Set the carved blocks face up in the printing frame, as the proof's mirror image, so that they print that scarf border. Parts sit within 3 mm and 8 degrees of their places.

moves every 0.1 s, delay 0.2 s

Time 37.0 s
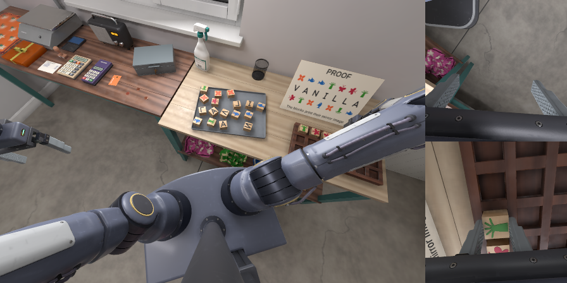C564 R652670328500600500461499408036e606558295 L381606293500600500403500477110e426529232 E486566

R500501499500500500500
hold
hold
hold
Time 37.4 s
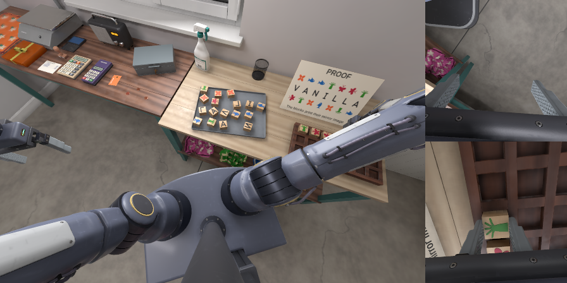C564 R652670328499600500461500408036e606558295 L381606293500600500403500477110e426529232 E486566

hold
hold
R499497500
R499489500
R499480500
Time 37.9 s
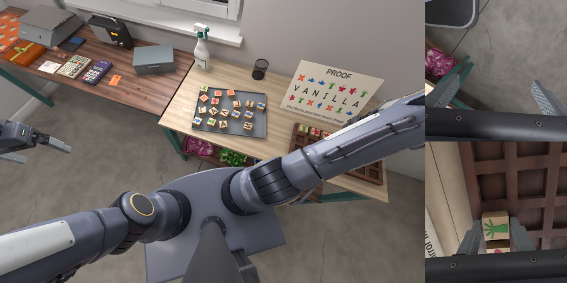C564 R652670328500600500461500408042e606558295 L381606293500600500403500477110e426529232 E486566

R496476502
R489477505500500500507
R478483512
R467490518
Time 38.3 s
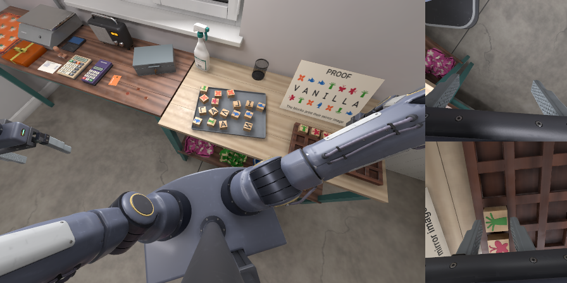C564 R651663329500600500461500408042e602553294 L381606293500600500403500477110e426529232 E486566

R456496525500501500500
R448499530500502500500
R445500532
R446501531500501500500
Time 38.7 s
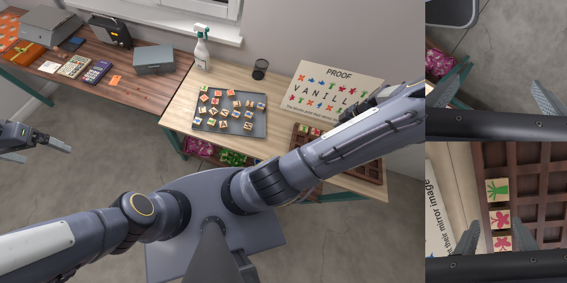C564 R640660336500600500461500408049e597549295 L381606293500600500403500477110e426529232 E486566

R447501530500501500500
R446501530
R446501531500501500500
R446501531500502501500
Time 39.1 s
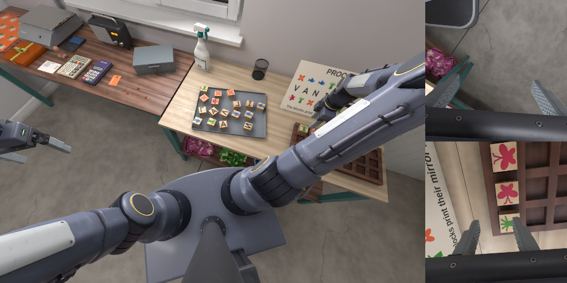C564 R615660351500600500458500409049e590546302 L381606293500600500403500477110e426529232 E486566

R445501531
R445501531
R446501531501501500500
R447501531501502500500
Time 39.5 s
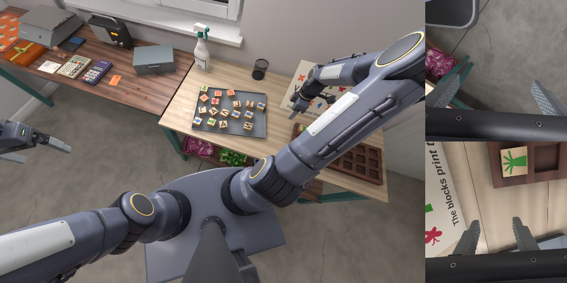C564 R596661363500600499457499410049e586547309 L381606293500600500403500477110e426529231 E486566

R453504527
R461507522500501500500
R473510514
R483511509
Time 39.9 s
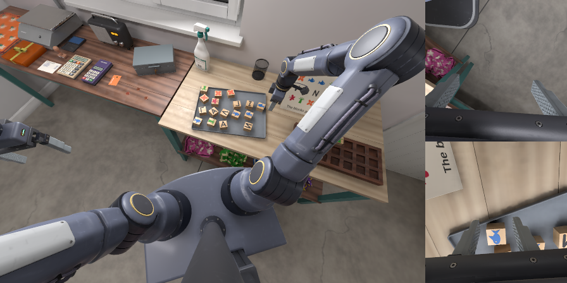C564 R573662377500600500455500411049e579550321 L381607293500600500403500477110e426529231 E486566

R492508504
hold
hold
hold
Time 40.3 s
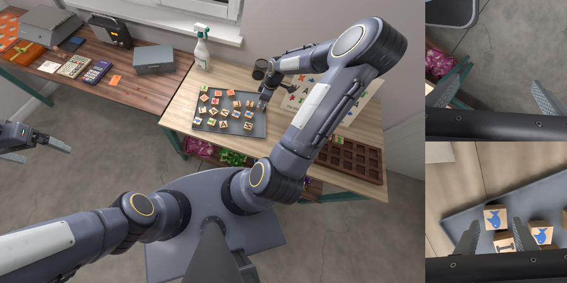C564 R567666380500600500455500411049e577553325 L381607293500600500403500477110e426529231 E486566

R500499500
R500505500
R501515499
R501519498
R501514498
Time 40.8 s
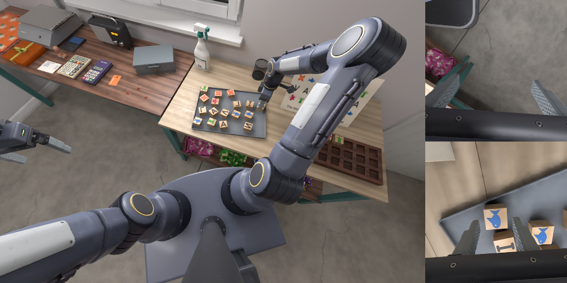C564 R567667381500600500455500411049e577553325 L381607293500600500403500477110e426529231 E486566

R500505500500500500482
R500501499
hold
hold
